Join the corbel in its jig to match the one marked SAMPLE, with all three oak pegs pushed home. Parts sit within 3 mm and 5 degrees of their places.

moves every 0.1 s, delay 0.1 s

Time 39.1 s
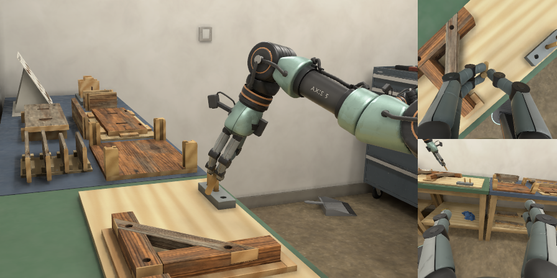C514 R621573638408516463461486591126t500425646i512574647m488574647e706519602 L509570480461591513542505591001t500507646i512490647m488488647e586534417

L502504451494499486500
L503505456494500484500
L505506459495500482500
L506508464496499482500
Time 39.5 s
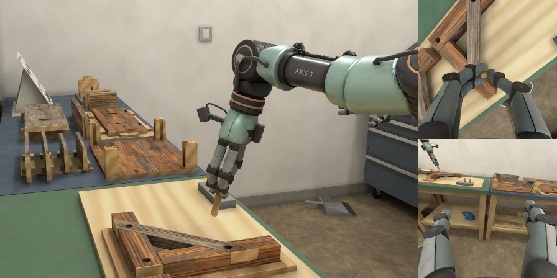C514 R621573638408516463461486591126t500425646i512574647m488574647e706519602 L511573458482598503542505591001t500507646i512490647m488488647e572509395

L505509472498499485500
L504510484499500490500
L502510494
hold
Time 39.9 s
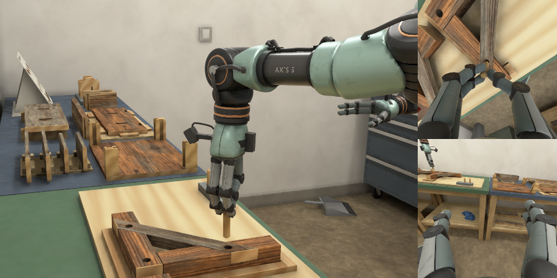C514 R621573638408516463461486591126t500425646i512574647m488574647e706519602 L512576449499600501542500591001t500507646i512490647m488488647e571507395

L502502499
hold
hold
hold
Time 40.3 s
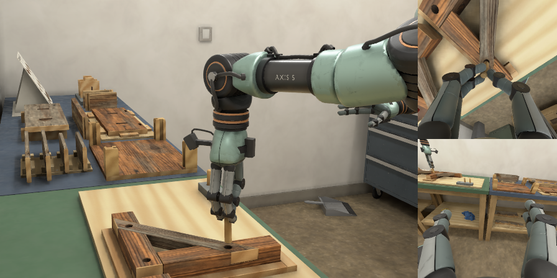C514 R621573638408516463461486591126t500425646i512574647m488574647e706519602 L513578449500600500542500591001t500507646i512490647m488488647e572509396

L501502501498500501500
L501504502496500501500
L502504502496500501500
L501504501
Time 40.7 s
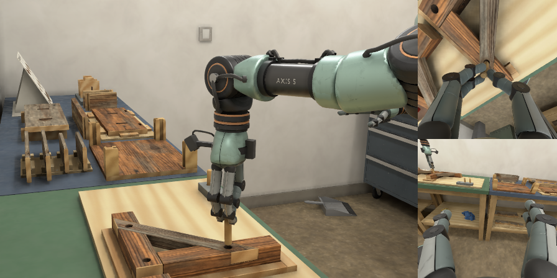C514 R621573638408516463461486591126t500425646i512574647m488574647e706519602 L513579449499600498542502591001t500507646i512490647m488488647e573513398

L501505499
L501506499
L501505499
L501505500
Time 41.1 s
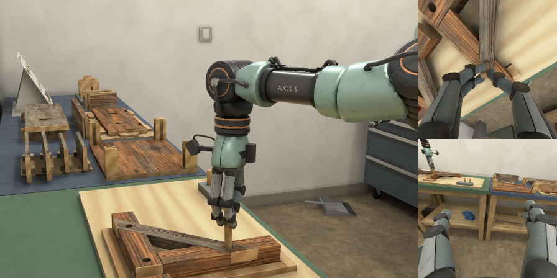C514 R621573638408516463461486591126t500425646i512574647m488574647e706519602 L513581449499600496542504591001t500507646i512490647m488488647e574516400

L501505500
L501506500
L501505499
L501505500
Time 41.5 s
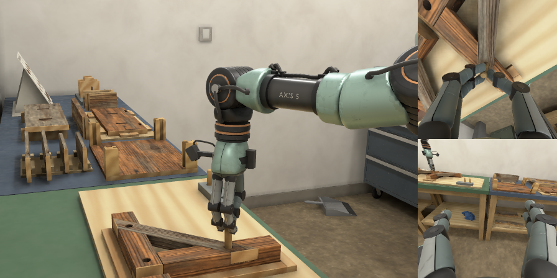C514 R621573638408516463461486591126t500425646i512574647m488574647e706519602 L513584450499600496542504591001t500507646i512490647m488488647e575519402

L501505500
L501505500
L501505499
L501505499
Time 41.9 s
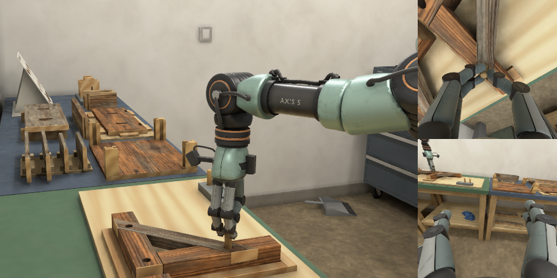C514 R621573638408516463461486591126t500425646i512574647m488574647e706519602 L513586450499600496542504591001t500507646i512490647m488488647e576520403

L501506499
L501505499
L501505499
L501505499
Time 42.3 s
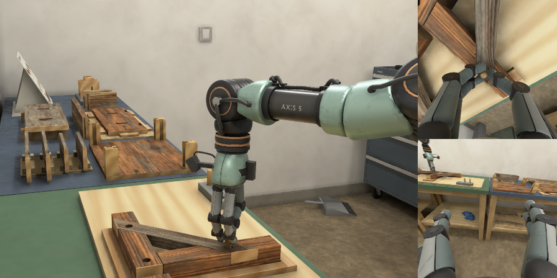C514 R621573638408516463461486591126t500425646i512574647m488574647e706519602 L513589450499600496542504591001t500507646i512490647m488488647e577522405

L500505500
L500503500
L501502499
L501499499
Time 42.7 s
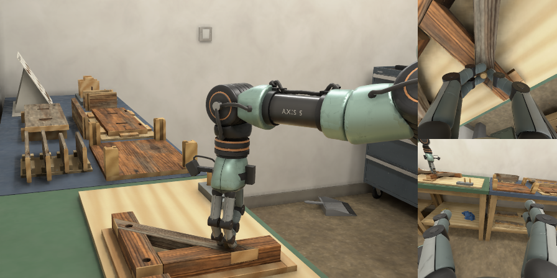C514 R621573638408516463461486591126t500425646i512574647m488574647e706519602 L513591450499600496542504591001t500507646i512490647m488488647e578523406

hold
hold
hold
hold
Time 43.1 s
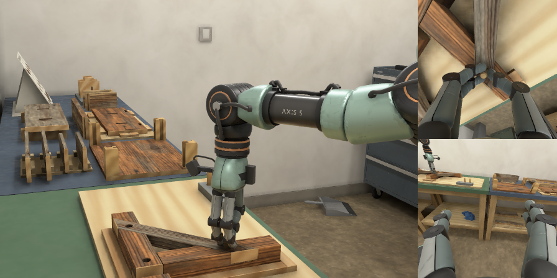C514 R621573638408516463461486591126t500425646i512574647m488574647e706519602 L513591450499600496542504591001t500507646i512490647m488488647e578523406

hold
Lt500498499i500502499m500502499
L501499499500501500500t500499500i500501500m500501500
Lt500502500i500498500m500498500
Lt500503500i500497500m500497500
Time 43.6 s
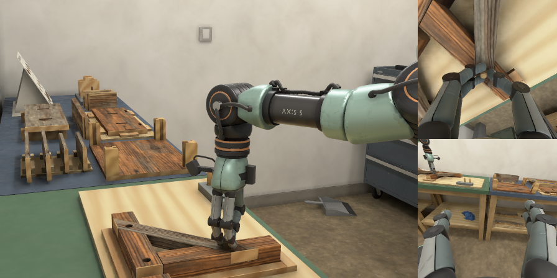C514 R621573638408516463461486591126t500425646i512574647m488574647e706519602 L513591450499600496542504590001t500507646i512490647m488488647e578523406

Lt500504500i500496500m500496500
L500499499t500510500i500492500m500492500
L500496499t500510500i500492500m500492500
L501491499i500496500m500496500
